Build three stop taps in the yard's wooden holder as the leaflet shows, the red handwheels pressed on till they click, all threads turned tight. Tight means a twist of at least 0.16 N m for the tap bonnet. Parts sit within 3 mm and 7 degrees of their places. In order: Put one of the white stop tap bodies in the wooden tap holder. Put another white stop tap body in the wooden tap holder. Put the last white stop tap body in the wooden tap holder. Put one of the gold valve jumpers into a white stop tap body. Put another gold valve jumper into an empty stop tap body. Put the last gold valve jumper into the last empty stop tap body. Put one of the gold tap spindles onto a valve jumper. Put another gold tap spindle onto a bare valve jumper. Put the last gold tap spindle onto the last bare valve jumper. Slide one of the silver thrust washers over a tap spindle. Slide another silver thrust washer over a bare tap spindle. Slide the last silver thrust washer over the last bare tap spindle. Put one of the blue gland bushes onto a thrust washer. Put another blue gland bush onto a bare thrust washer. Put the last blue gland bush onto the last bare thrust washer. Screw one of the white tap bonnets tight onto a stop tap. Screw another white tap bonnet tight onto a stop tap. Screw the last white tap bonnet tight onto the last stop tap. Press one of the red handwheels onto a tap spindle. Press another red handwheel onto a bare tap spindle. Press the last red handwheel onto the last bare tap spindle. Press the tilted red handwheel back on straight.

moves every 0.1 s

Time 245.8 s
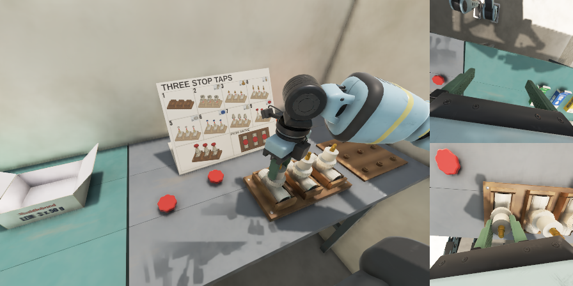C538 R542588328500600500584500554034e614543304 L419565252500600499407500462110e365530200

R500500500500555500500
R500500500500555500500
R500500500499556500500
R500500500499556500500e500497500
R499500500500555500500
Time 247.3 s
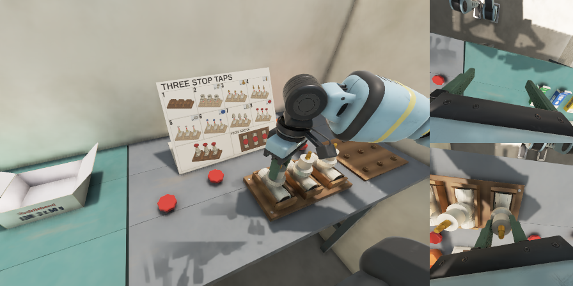C538 R543588327501600500417500444034e614542303 L419565252500600499407500462110e365529200

R500500500500555500500
R500500500500556500500
R500500500500556500500
R500500500500553500500e502498499
R500499500500541500500
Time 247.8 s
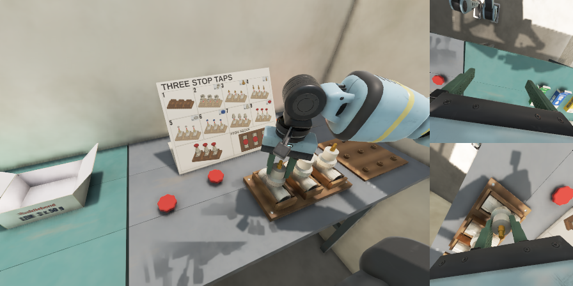C538 R543588327501600499408501540034e614542304 L419565252500600499407500462110e365529200

R500499500500528500500
R500499500501521500500
R500499500501520500500
R500499500500520500500
R500500500500520500500
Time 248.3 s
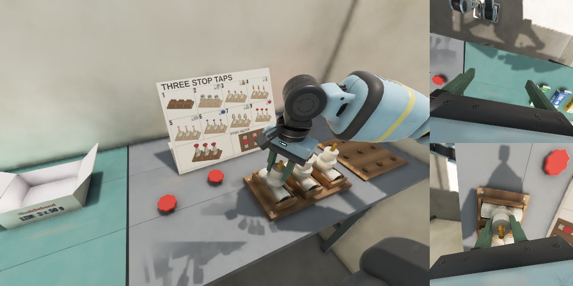C538 R543588327500600499435501576034e614542303 L419565252500600499407500462110e365530200

R500500500500520500500
R500500500500519500500
R500500500500500500500
hold
hold
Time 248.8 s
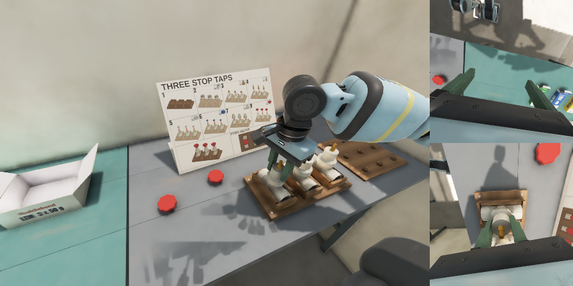C538 R543588327500600499447501585034e614542304 L419565252500600499407500462110e365530200

hold
hold
R500500500500499500513
hold
hold
hold
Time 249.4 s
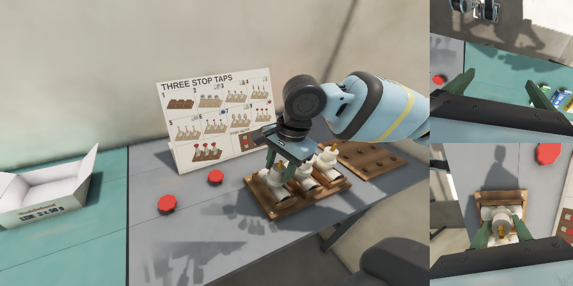C538 R543588328500600499447501585047e614542304 L419565252500600499407500462110e365530200

hold
R500491500
R500478500
R500467500
R499461500500499500519
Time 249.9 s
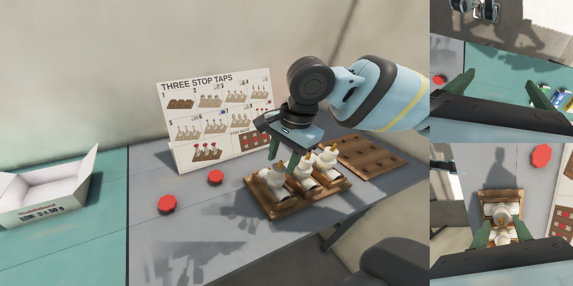C538 R543578328500600499446501584047e613540304 L419565252500600499407500462110e365530200

R490465498500495500500
R476475496500489500500e478486513
R463492495500484499500e469489518
R456509494500480500500
R453520493500479500500
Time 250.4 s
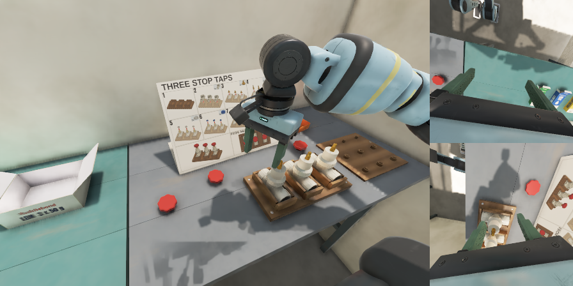C538 R526573325500600499426501567066e601535311 L419565252500600499407500462110e366530200

R453522493500479500500
R452522492500478500500
R452522493501478501500
R453522493501478501500e458507510
R453521493500478501500e458505507
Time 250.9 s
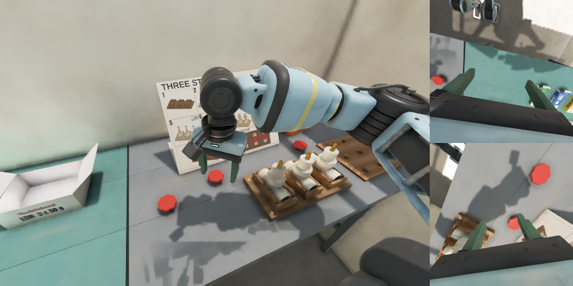C538 R500584321501600500405501532066e578539319 L419565252500600499407500462110e365529200

R453521493500478501500
R452522493500479501500
R453523493500479500500
R453521493501478500500
R459518494501481501500
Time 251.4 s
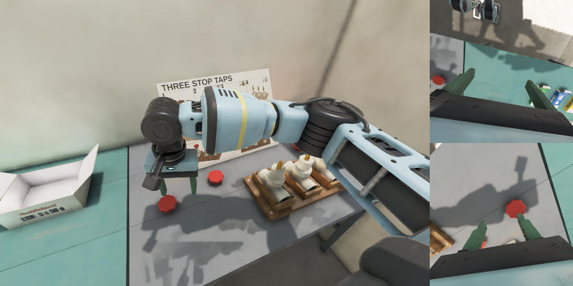C538 R474597318501600500400501492066e552545320 L419566252500600499407500462110e365530200

R468514495500486501500
R481509497500491501500
R492504499
hold
hold
R500501500
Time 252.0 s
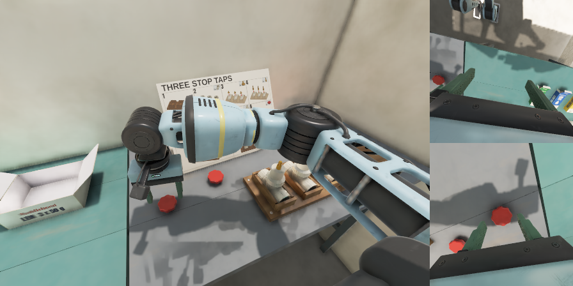C538 R467600317500600500402500481066e544548318 L419566252500600499407500462110e365530200

R500507501500501500500
R500514502e498505500
R500517501500501500500e498506500
R499515500500501500500e499506500
R500512500
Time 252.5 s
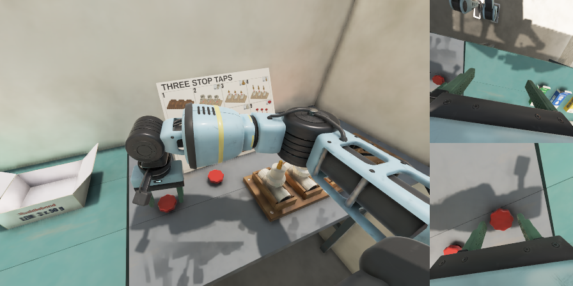C538 R467606317500600500402500482066e544550318 L419565252500600499407500462110e365530200

R500507500
R500503501
hold
R500500500
R500500500500500500460
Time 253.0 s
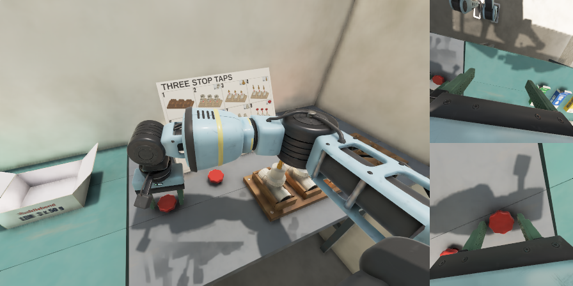C538 R467608317500600500402500483066e544551318 L419565252500600499407500462110e365529200

R500500500500500500460
R500500500500500500460
R500500500500500500460
R500500500500500500490
R500500500500500500490
R500500500500500500490
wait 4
R504487501
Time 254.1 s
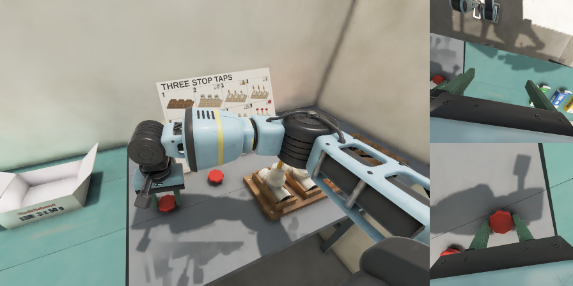C538 R467607317500600500402500482049e544551318 L419565252500600499407500462110e365529200

R510475502500499500500
R523472505500498500500
R537475508500497500500
R544476510500497500500e543486505
R546478510499496499500e543486502
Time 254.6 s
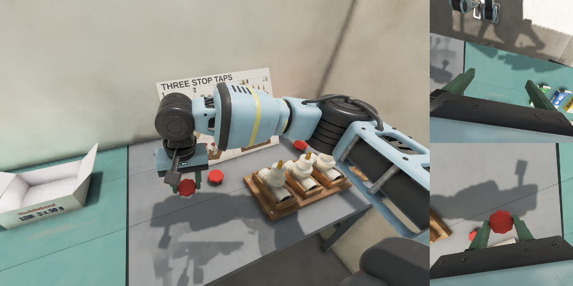C538 R484593321499600500402499478049e558544320 L419565252500600499407500462110e365530200

R545479510499496499500e542490500
R545478511500496500500e544489497
R546479510500496499500
R545476511500497500500
R545480510499497499500
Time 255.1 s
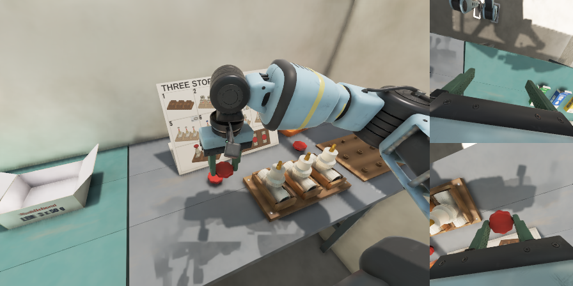C538 R509582327499600500404499471049e581540319 L419566252500600499407500462110e365530200

R545478511500496499500
R545478510500496499500
R545478510500496500500
R545479510499496500500
R543481510500497499500
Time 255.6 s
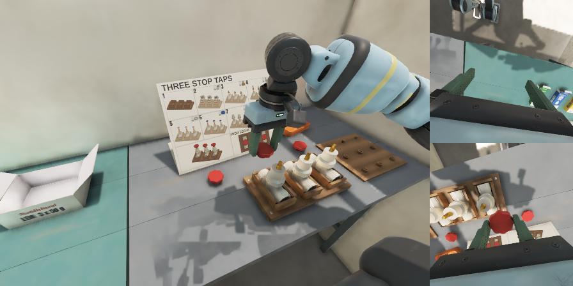C538 R533570332499600499407499464049e602537311 L419566252500600499407500462110e365530200

R532494507500498499500
R519507504e515502492
R508509503e507501496
Re502499499
hold
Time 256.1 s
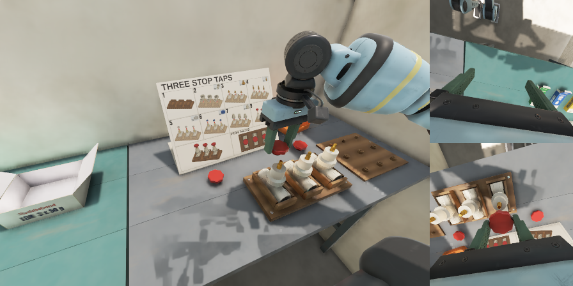C538 R540571333500600500407500463049e609537307 L419565252500600499407500462110e365530200

hold
R503501491500499500500
R506502483
R506503485
R503503491
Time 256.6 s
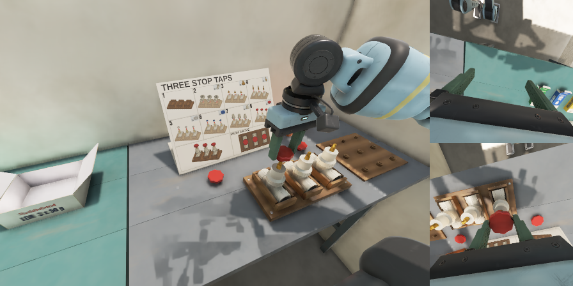C538 R542572328500600500407500462049e612538305 L419566252500600499407500462110e365530200

R501505496
R500506499
R500508500
R500509500
R500509500
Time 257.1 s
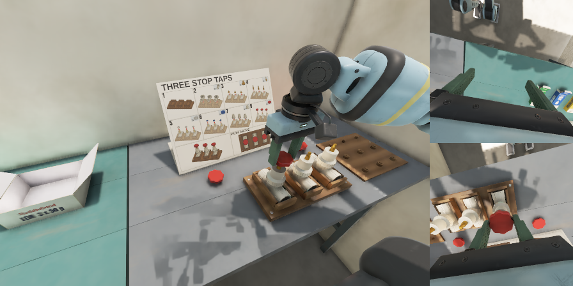C538 R542576328500600500407500462049e613539305 L419566252500600499407500462110e365530200

R500508500
R500508500
R500510500
R500511500
hold
R500507500
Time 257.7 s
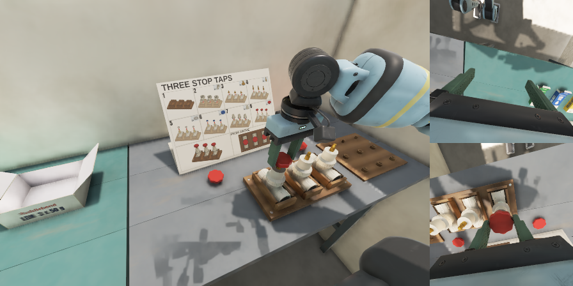C538 R542577328500600501407500462049e613540305 L419566252500600499407500462110e365530200

R500505500
R500502500
R500500499
hold
hold
R500500500
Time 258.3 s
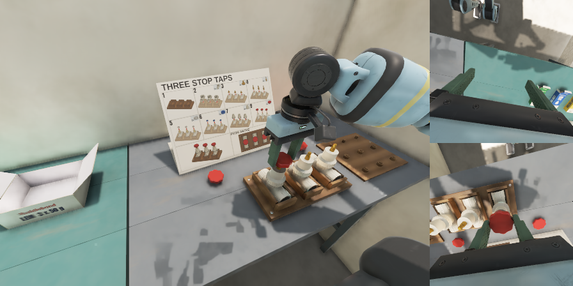C538 R542576328500600500407500462049e613540304 L419565252500600499407500462110e365530200

hold
R500500500500500500513
hold
hold
hold
R500498500
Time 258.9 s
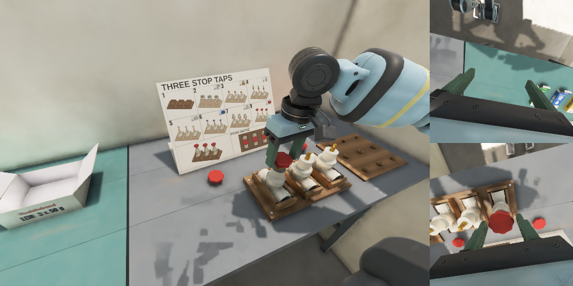C538 R542577328500600500407500462062e613540304 L419566252500600499407500462110e365530200

R500487500
R497479501500500500505
R484486505
R469499510e473495517
R461512513500499500500e468498519
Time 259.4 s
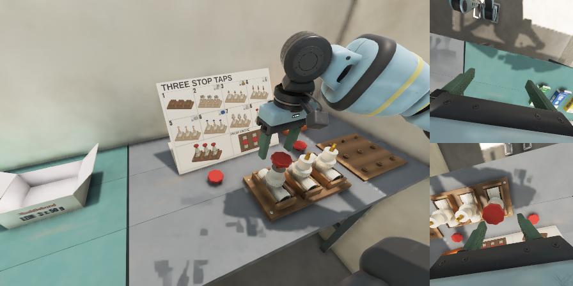C538 R536571330500600500407500462067e606537309 L419566252500600499407500462110e365530200

R459520514
R459523513500499500500
R458528514
R459536516500499501500
R460534516
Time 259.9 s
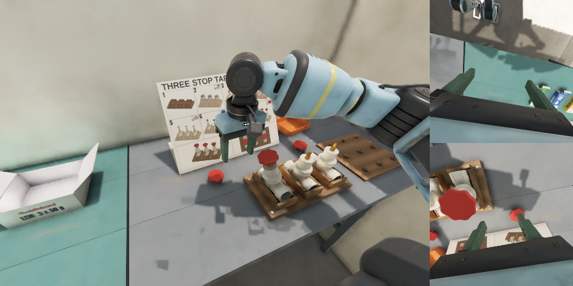C538 R514582337502600499408501461067e585539317 L419565252500600499407500462110e366529200

R465530511501499502500
R472533508e475513505
R483533506e486512502
R492527503500499501500
R498514501
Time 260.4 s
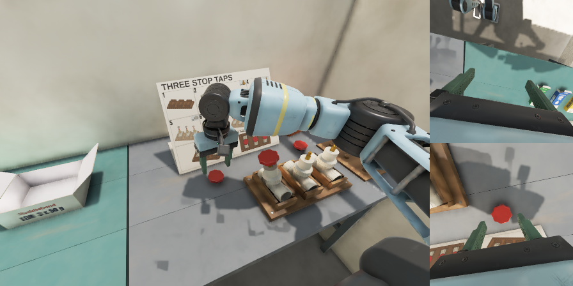C538 R501598341500600500408500460067e574547320 L419565252500600499407500462110e366530200

hold
R500500500
hold
R500502500
R500507499
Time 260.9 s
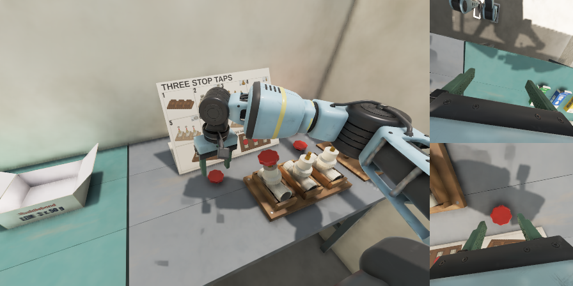C538 R501600341500600500409500459067e574547320 L419565252500600499407500462110e365530200

R501514499500501500500
R501517500
R500516500
R500512500
R500507500
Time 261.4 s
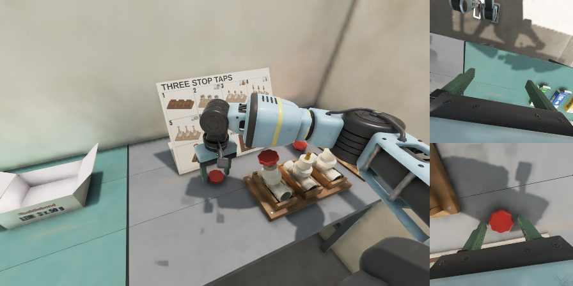C538 R501607341500600500408500460067e574551320 L419565252500600499407500462110e365530200

R500503500
R500501500
hold
R500500500500500500460
R500500500500500500460
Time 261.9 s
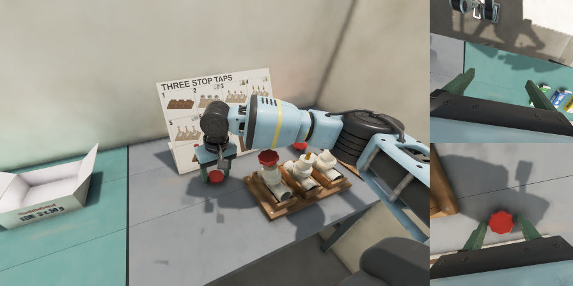C538 R501608341500600500408500460059e574552320 L419565252500600499407500462110e365530200

R500500500500500500460
R500500500500500500460
R500500500500500500490
R500500500500500500490
R500500500500500500490
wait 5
R500486500
R500471500
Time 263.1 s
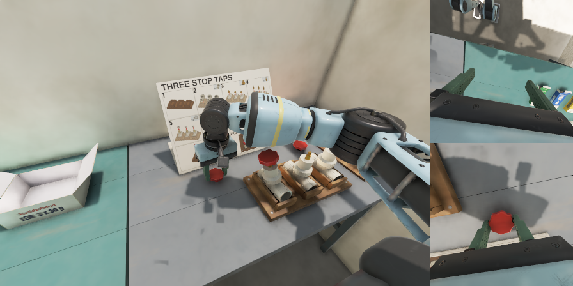C538 R501604341500600500408500460049e574551319 L419565252500600499407500462110e365530200

R501460500e501479501
R504458500e503477500
R509458500500499500500
R516460500500498500500
R528464500500497500500
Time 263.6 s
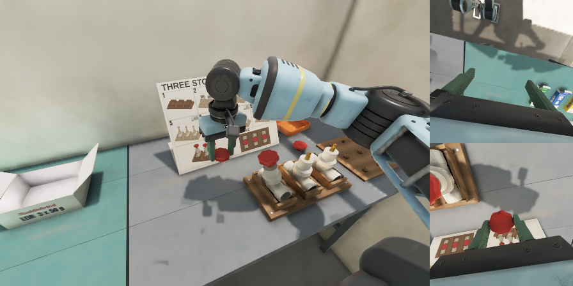C538 R506582341499600500409500458049e578541319 L419566252500600499407500462110e365530200

R539468501500496500500
R547475501500495500500
R550481500499494499500e541493486
R552483500499494499500e540493484
R552484501500494499500
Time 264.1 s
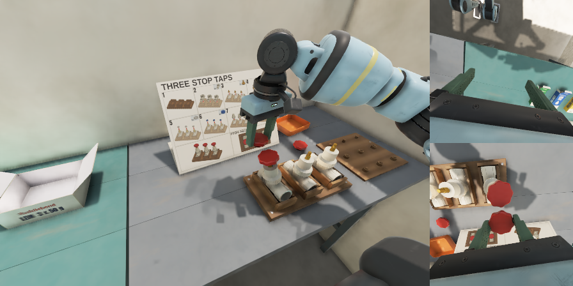C538 R530571341500600500413500450049e598536313 L419565252500600499407500462110e365530200

R552484500500494500500
R551486500500495500500
R550491501500495499500
R547500501499495499500
R533512500499496500500
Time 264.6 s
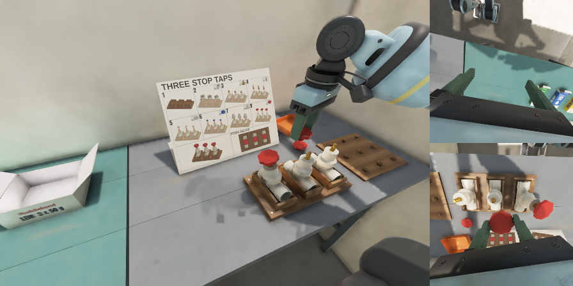C538 R559566341499600500419499441049e616537301 L419565252500600499407500462110e365530200

R516521500
R504516500
hold
hold
hold
R506500493501499499500
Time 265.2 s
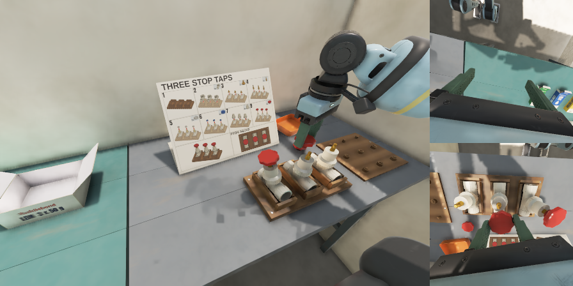C538 R561571341500600500420499440049e620540298 L419565252500600499407500462110e365530200

R510500487
R510501487
R506503492
R502505497
R500506500
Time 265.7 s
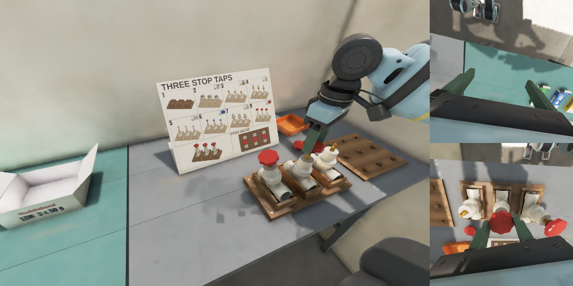C538 R565573336500600500420501440049e624540294 L419565252500600499407500462110e365530200

R500508500
R500509500
R500509500e503499498
R500508500
R500507500
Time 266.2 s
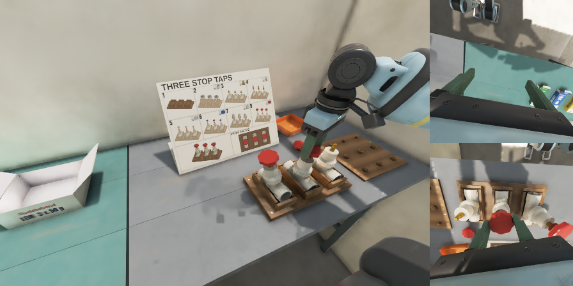C538 R565576336500600500420501439049e625541294 L419565252500600499407500462110e365530200

R500509500
R501510500
R501509500
R501506501
R500504501
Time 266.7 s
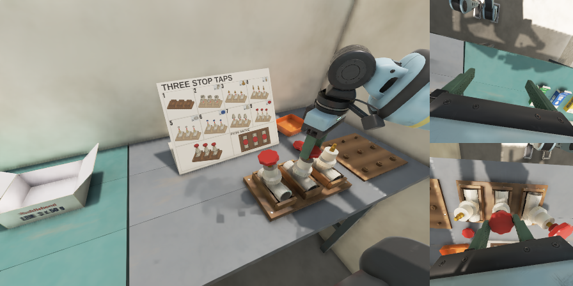C538 R565577336500600501420501439049e625541294 L419566252500600499407500462110e366530200

R500501500
R500499500
hold
hold
hold
R500499500500500500513
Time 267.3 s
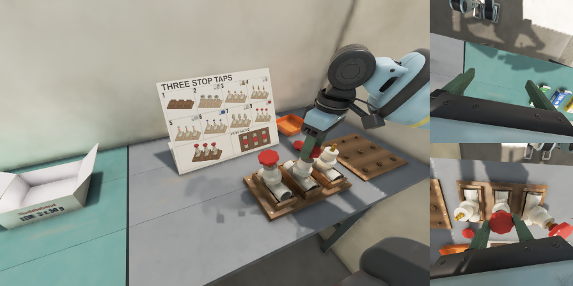C538 R565577336501600500420501439049e625541294 L419565252500600499407500462110e365530200

hold
hold
hold
R501492501
R501479501
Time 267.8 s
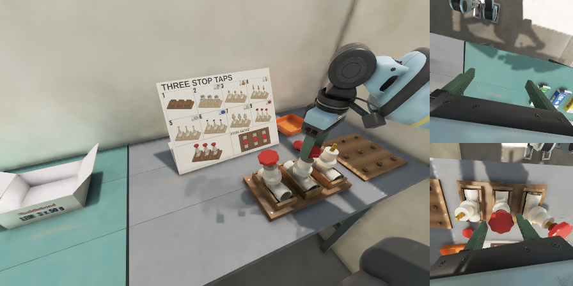C538 R565575336501600500420501439062e625540294 L419565252500600499407500462110e365530200

R505478511500499500505
R512490527500498500500
R518504540500497500500
R520513546500496500500
R520517547500495500500
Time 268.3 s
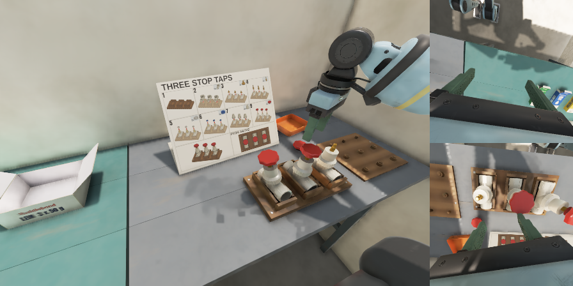C538 R571572351500600500423500436067e621540298 L419565252500600499407500462110e365530200

R521518547501496499500e487501512
R520520545501496499500e484499514
R519523544501496500500
R517531539501497500500
R514540531501497499500
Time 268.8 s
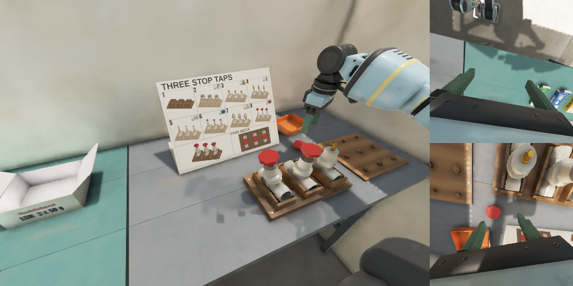C538 R582584374500600499428499431067e612541305 L419565252500600499407500462110e365529200

R509541521
R505536511501499500500
R502524504
R500511501
hold
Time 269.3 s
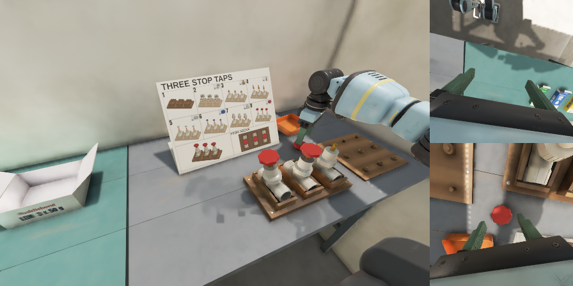C538 R585599380500600500429500429067e608547308 L419565252500600499407500462110e365529200

hold
hold
R500508499
R501515499500501500500
R501518499
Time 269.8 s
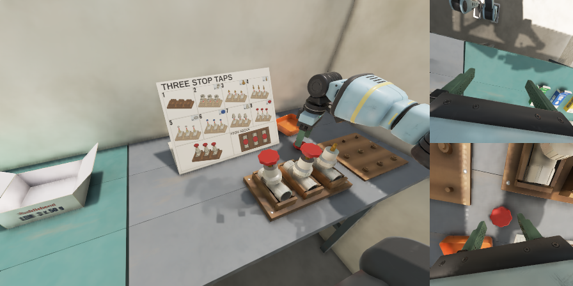C538 R585602380500600500429500430067e609548307 L419565252500600499407500462110e365529200

R500516500
R500512500
R500508500
hold
hold
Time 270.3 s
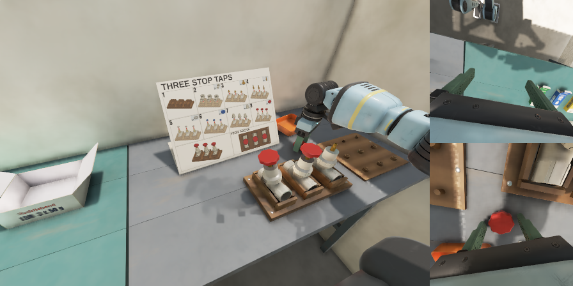C538 R585607380500600500429500430067e609550307 L419565252500600499407500462110e365529200

R500500500500500500460
R500500500500500500460
R500500500500500500460
R500500500500500500460
R500500500500500500490
R500500500500500500490
R500500500500500500490
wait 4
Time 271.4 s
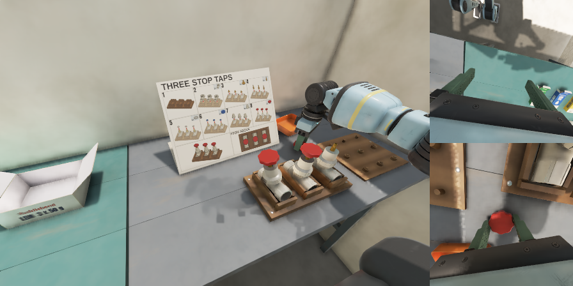C538 R585607380500600500429500430049e609550307 L419565252500600499407500462110e365529200

R500488498
R500475494e506489497
R499466485500502500500e514484491
R499463476500503500500
R499463470499504500500
